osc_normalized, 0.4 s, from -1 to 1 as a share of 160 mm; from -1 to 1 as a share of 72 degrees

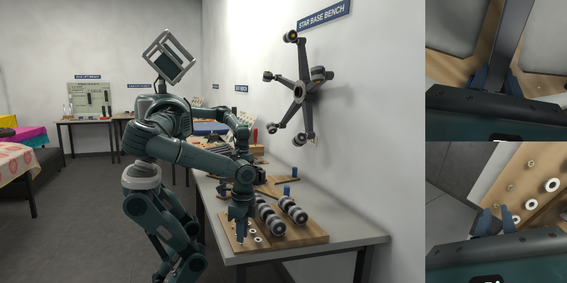R 259 -530 39, 1 0 -100, 62 78 1, 20. L 387 -88 56, 0 -1 -100, -61 79 -1, 33. Base. Camera 53 -1190 500, 17 96 -23, 99 -17 0

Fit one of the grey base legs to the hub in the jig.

[0.000, 0.000, 0.000, 0.000, 0.000, 0.000, 0.63, 0.001, 0.000, -0.012, 0.000, 0.000, 0.000, 0.20, 0.000, 0.000, 0.000]
